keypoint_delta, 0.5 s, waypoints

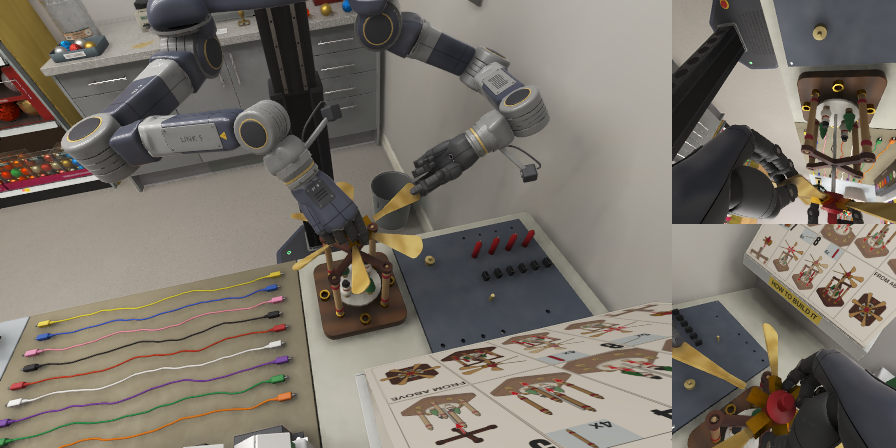R -15 462 385, 20 96 19, 59 4 -81, 34, tips 15 13 124, 15 80 125, 6 44 75, -10 41 66, -21 39 60. L 115 458 469, -84 7 -53, 25 -83 -50, 0, tips 16 -40 124, 24 -53 125, 7 -53 125, -10 -43 56, -22 -42 50. Base. Camera 708, -7 76 65, 100 9 0

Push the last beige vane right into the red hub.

R496501500513498497506496503i500499500m500501500l500499500 L494504499499490500497497504t502488496i498506498m499505497r500500500l500500500 B500500500
